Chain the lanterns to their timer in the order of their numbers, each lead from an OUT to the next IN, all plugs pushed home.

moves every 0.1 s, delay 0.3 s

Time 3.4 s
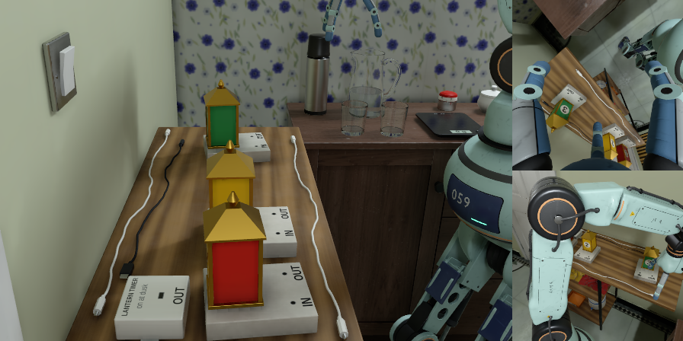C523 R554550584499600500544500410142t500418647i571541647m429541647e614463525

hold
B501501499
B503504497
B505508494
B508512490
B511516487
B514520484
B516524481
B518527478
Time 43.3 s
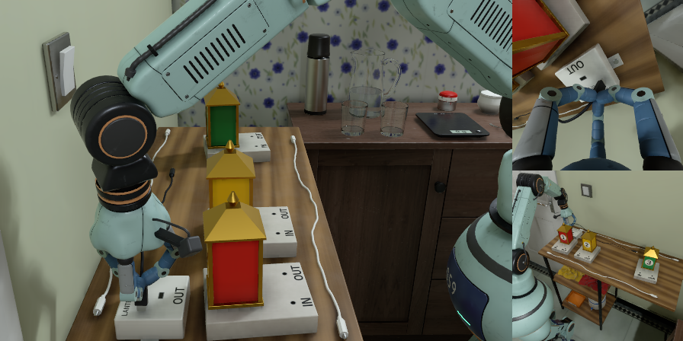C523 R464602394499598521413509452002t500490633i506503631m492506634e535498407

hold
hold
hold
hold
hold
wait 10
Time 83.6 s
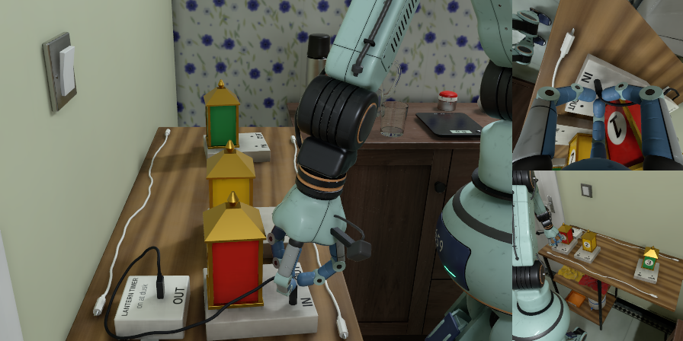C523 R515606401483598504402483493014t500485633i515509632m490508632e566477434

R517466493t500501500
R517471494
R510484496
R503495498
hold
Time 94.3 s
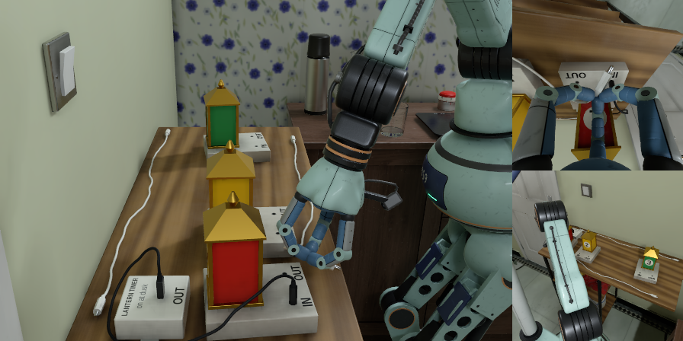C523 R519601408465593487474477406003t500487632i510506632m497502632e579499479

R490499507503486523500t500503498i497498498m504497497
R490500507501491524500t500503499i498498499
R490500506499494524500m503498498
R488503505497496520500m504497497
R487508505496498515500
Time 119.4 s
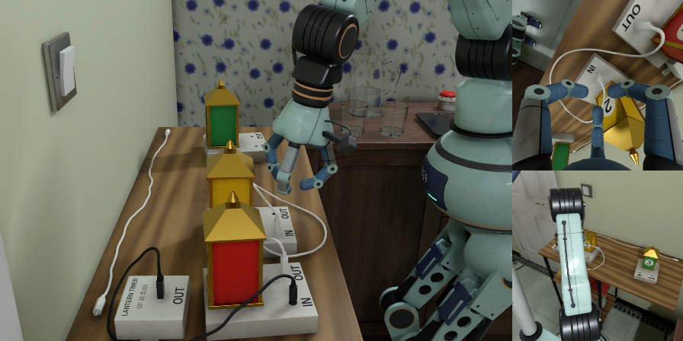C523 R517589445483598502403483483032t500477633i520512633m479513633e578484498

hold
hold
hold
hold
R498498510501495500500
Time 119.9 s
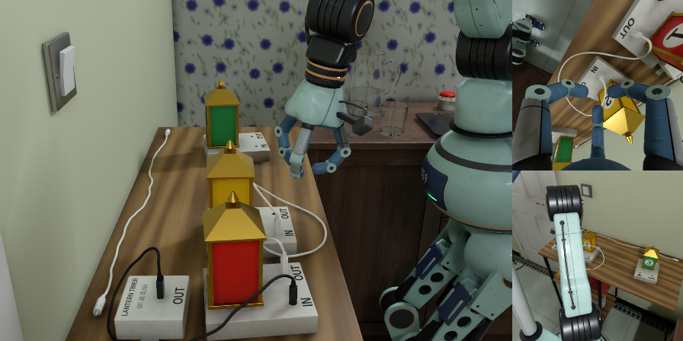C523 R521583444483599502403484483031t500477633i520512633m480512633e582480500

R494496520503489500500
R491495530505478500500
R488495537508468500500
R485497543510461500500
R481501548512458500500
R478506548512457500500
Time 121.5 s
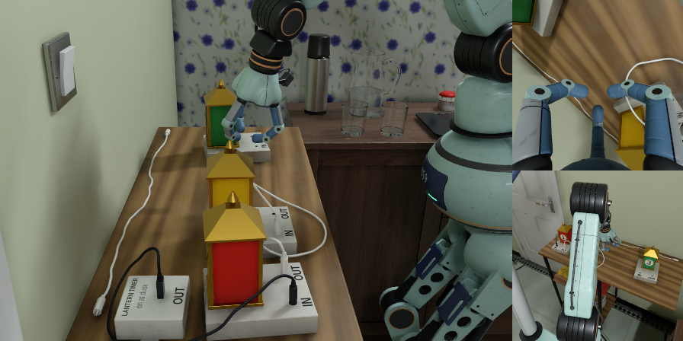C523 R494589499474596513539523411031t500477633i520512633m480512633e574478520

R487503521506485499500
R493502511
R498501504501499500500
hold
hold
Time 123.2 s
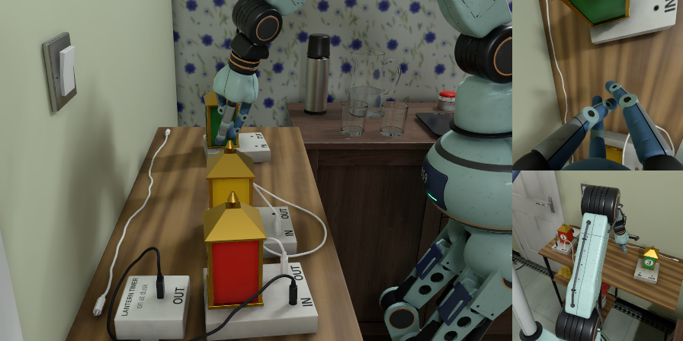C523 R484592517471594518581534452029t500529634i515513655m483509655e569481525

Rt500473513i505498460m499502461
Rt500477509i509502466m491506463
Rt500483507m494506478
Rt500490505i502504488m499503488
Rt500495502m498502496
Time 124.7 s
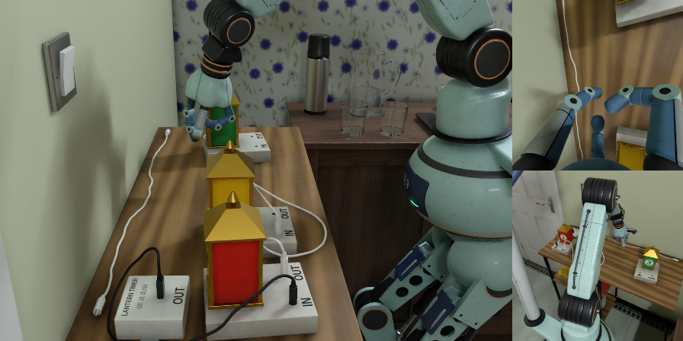C523 R468592507471594518581534451009t500500647i516510609m484510608e554481515

hold
hold
hold
hold
hold
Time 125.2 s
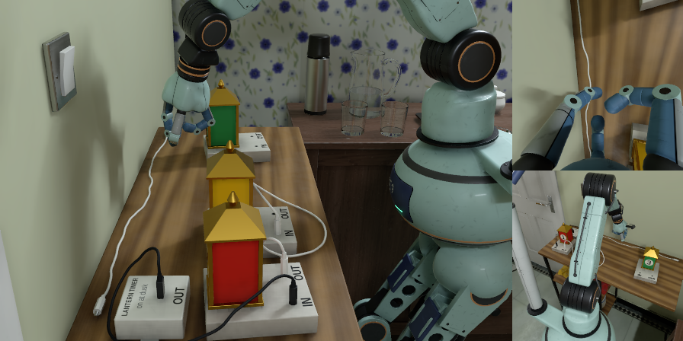C523 R461592503471594518581534451009t500500647i516510609m484510608e546481510

hold
R490506498501500501500
R478513495501500502500
R469521494502500504500
R468526494502499505500
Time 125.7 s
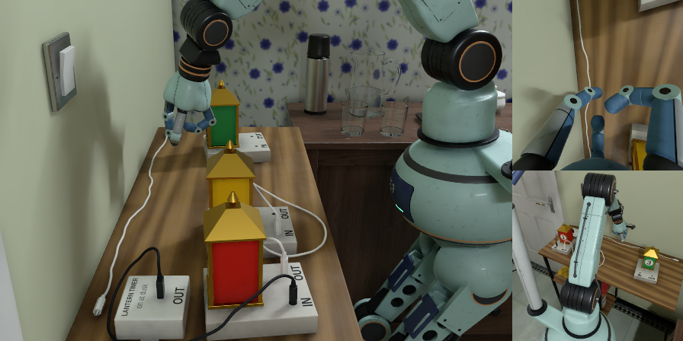C523 R461592503471594518581534451009t500500647i516510609m484510608e546481510

R473530494503499506500
R479530495503500506500
R487526497502500504500
R494520499501499503500
R497515500
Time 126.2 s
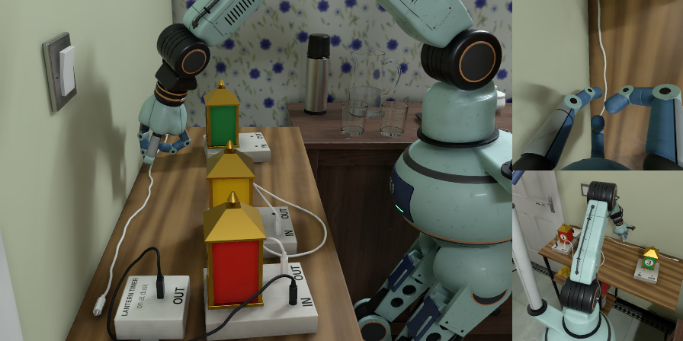C523 R447603500465591521578541453009t500500647i516510609m484510608e535493506

R498514500
R499514500
R500512500
R500507500
R500502500
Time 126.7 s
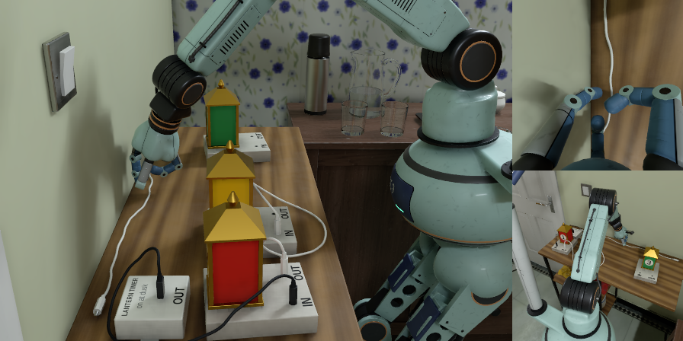C523 R443614499461589523577545455009t500500647i516510609m484510608e529501504

hold
hold
R510500502499500498500
R521498503497500496500
R526498504497500495500t500501499
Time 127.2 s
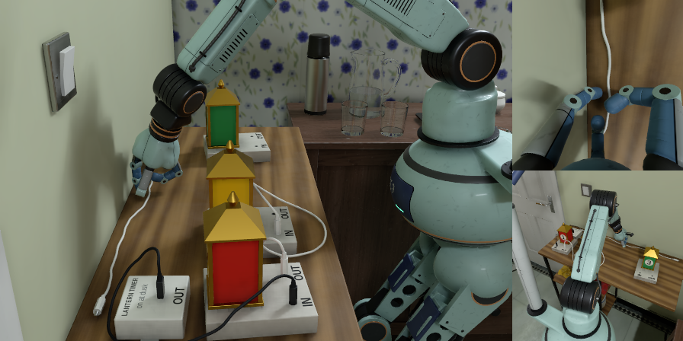C523 R442617499461589523577546455009t500500647i516510609m484510608e528503504

R526499504497500495500
R526500504497500494500
R526500503497501494500
R526500503497501494500
R526500503497500494500
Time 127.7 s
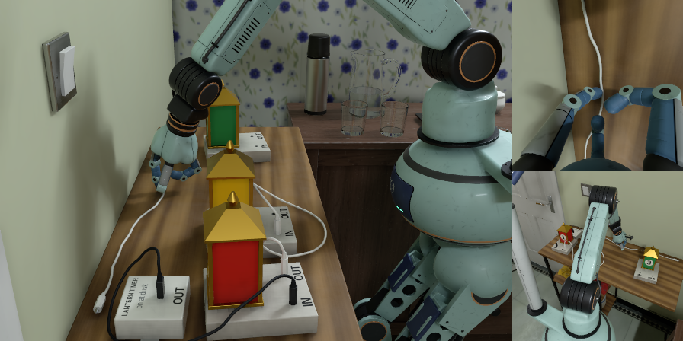C523 R454617501467593518580538453009t500500646i516510609m484510608e532497506

R526499504497500495500
R526500504497500495500
R526500504498500496500
R526500503
R526500503t500500501
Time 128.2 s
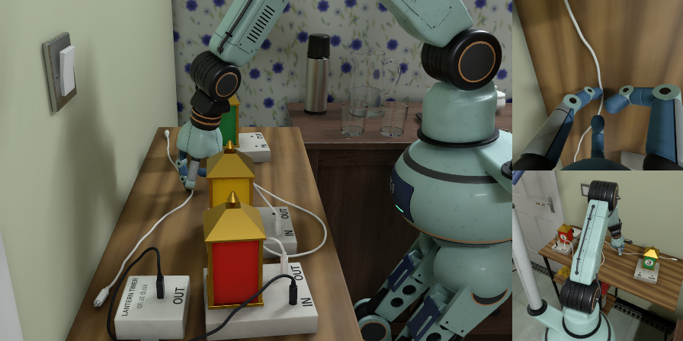C523 R469617502476596513583527451009t500500646i516510609m484510608e537491509

R526500503
R526500503
R524501502
R515501501t500501499
hold
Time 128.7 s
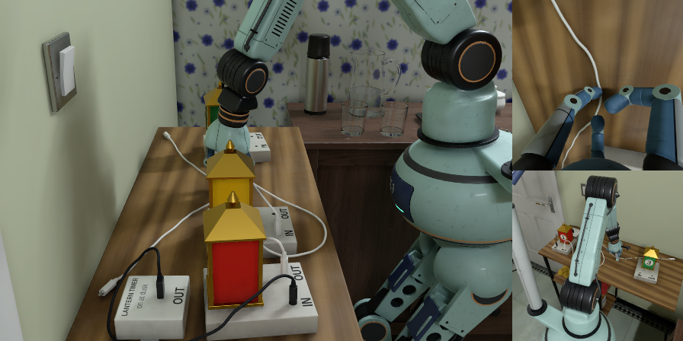C523 R483617504478597512583525450010t500499647i516510609m484510608e542485510

R500501500
hold
R501500501
R507500502499503499500
R514500503499506498500
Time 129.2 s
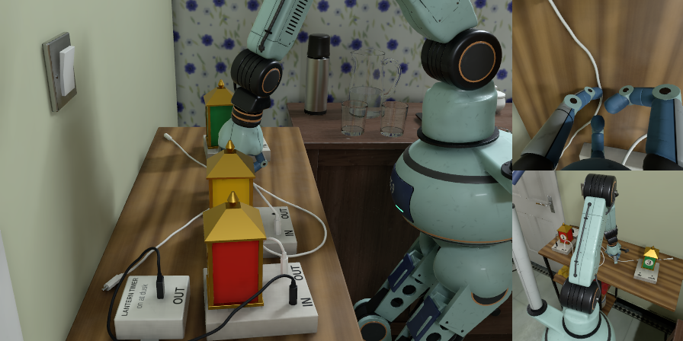C523 R488617505479597512583525450009t500500647i516510609m484510608e545482510

R517500505499508498500
R518500505499509499500
R519500505499509499500
R519500504499509498500
R519501505499509498500
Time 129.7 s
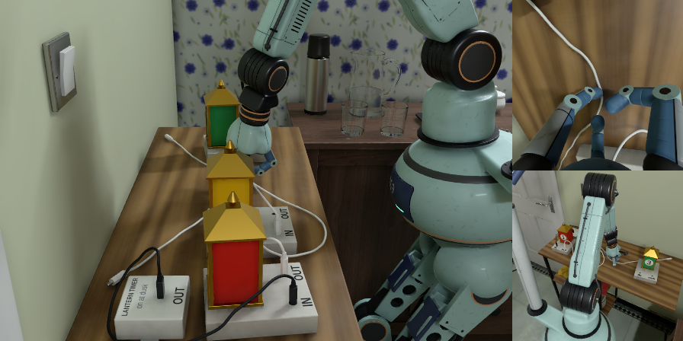C523 R494617506482598512579522442009t500500647i516510609m484510608e546481511

R518500505499508498500
R518500505499508498500
R516501504499508498500
R510500503
hold
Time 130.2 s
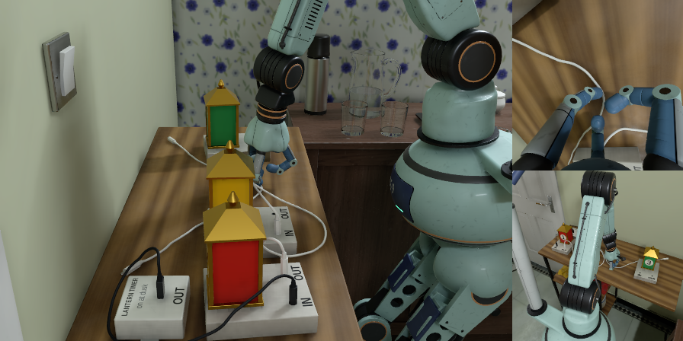C523 R504617509487598513569519430009t500500646i516510609m484510608e550478512

hold
hold
R505501504
R511500509
R513499511
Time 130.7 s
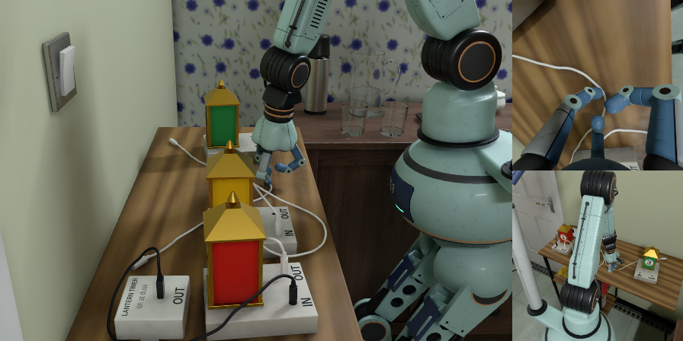C523 R508617510489598513565517426009t500500646i516510609m484510608e551477512

R509497508t500499501
R502491502
R496484497
R495480495
R495478496500501500500t500501499
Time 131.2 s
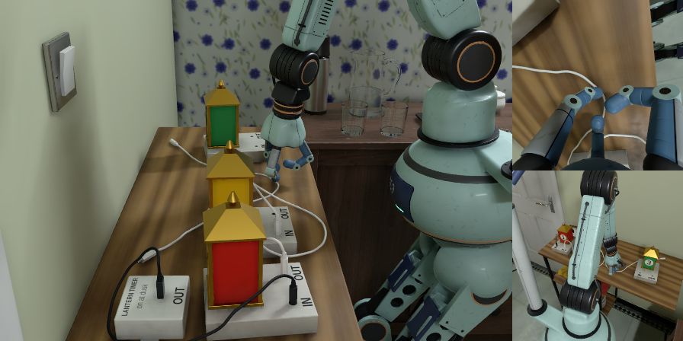C523 R513616514488598513565517426009t500500647i516510609m484510608e553475514

R495473498498504499500
R494467498496508497500
R488462499493512495500
R482460499492514494500
R479467499493512495500
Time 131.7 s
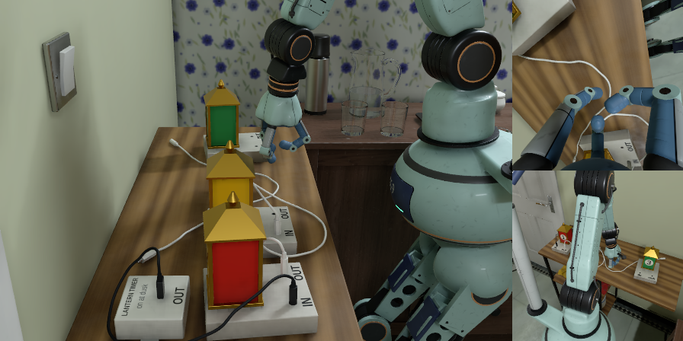C523 R510603512490599511562515423009t500500646i516510609m484510608e562470516

R480477499494510496500
R488489500
R496497500499502499500
hold
hold
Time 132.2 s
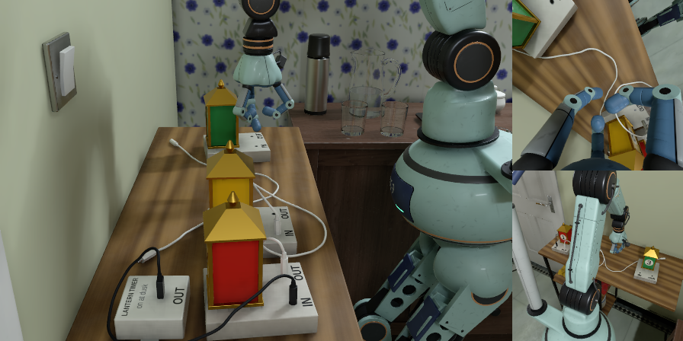C523 R501586511500600500545500411009t500501646i516510609m484510608e567467519

hold
hold
hold
R500501501
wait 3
Rt500495502i501500503m499500504
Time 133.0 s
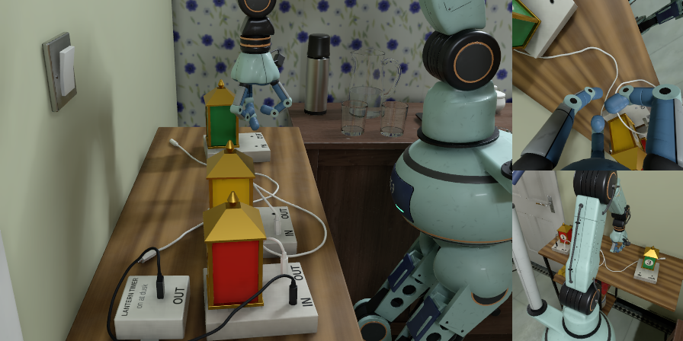C523 R501586511500600500544499410010t500501646i516510609m484510608e567468520

Rt500476507i509505520m492505521
Rt500449508i529517537m471517537
Rt500432500i543525533m457525533
Rt500446494i545526516m455526516
Rt500466491
Rt500486495m486508498
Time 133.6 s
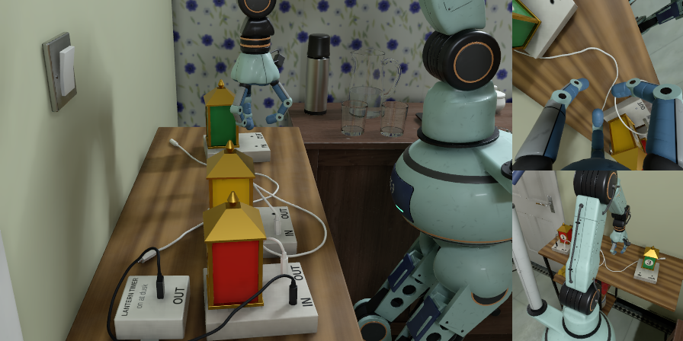C523 R501586511500600500544499410059t500464655i533519639m467519639e567468520

hold
hold
R493501499500514500500t500512500i490494500m510494500
R486502498500527501500t500514500
R483503497500533501500i491494500m509494500
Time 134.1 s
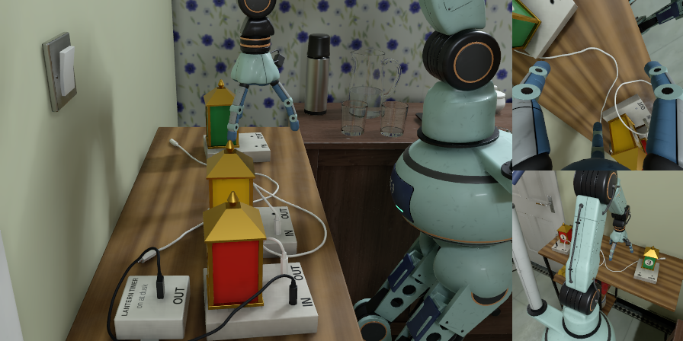C523 R501586511500600500544499410142t500418647i570541647m429541647e567468520

R482503497500536500500t500507499i491495499m509495499
R483504496500538500500t500505500i491495500m509495500
R483504495500538500500t500505500i490495500m510495500
R483503495500537501500t500506500i490494500m510494500
R483504494500537501500t500507500i490494500m510494500
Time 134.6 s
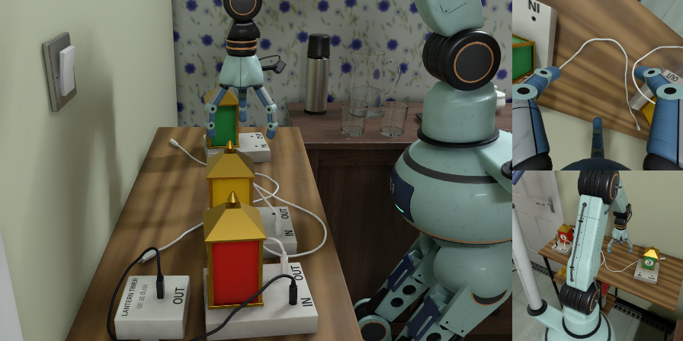C523 R493587510500600500492500400114t500434646i556532647m444532647e561470519

R483504494500537501500t500508500i490494500m510494500
R484505494500537501500t500508500i490494496m510494497
R485504494500537501500t500508500i490494492m510494493
R485504493500538500500t500508500i489494488m510494489
R485505492500537500500t500510497i489494490m511494489
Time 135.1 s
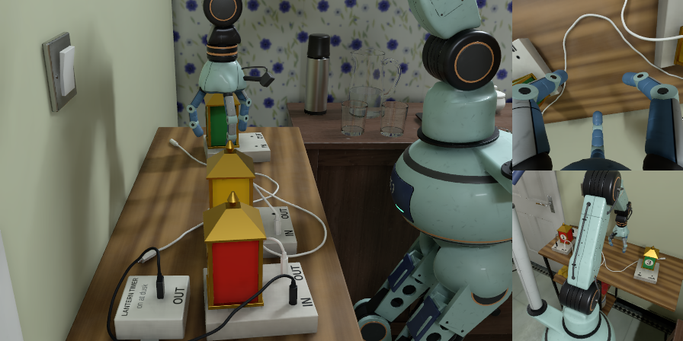C523 R484589507499600500429499430085t500444647i541524647m458524647e554475517

R485505491500537501500t500512493i490494494m510494493
R486505491499537501500t500512490i491495497m509495496
R486505490499537501500t500512489
R486506488500538501500t500510492i496498499m505497499
R486507486500538501500t500508496
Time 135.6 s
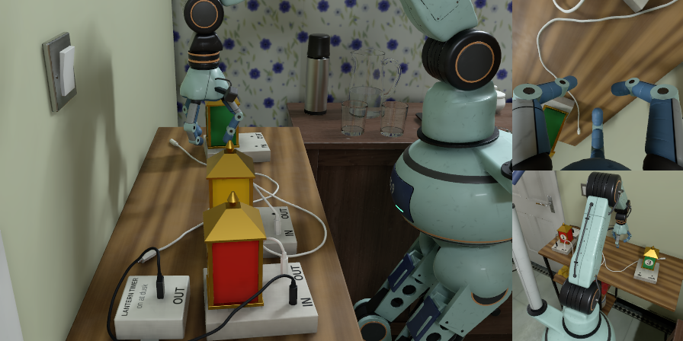C523 R476592502499600501400499493048t500461642i524514634m475514634e547480515

R485508484500537501500t500506499i499499500
R485509480500537502500t500505500
R484511475499535502500t500496502i497498499m503498499
R485513469499533501500t500502500i500499500m500500501
R487514467499528501500i501500500
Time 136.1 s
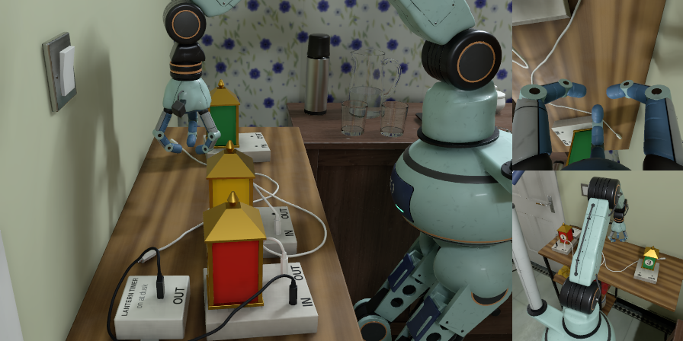C523 R468596495499600501420498560030t500475632i519511632m481511632e540486511

R490513467500524501500i501501500
R494511468500520501500t500502500m499501500
R496510469499517501500
R499510470499515501500
R500510472500513501500
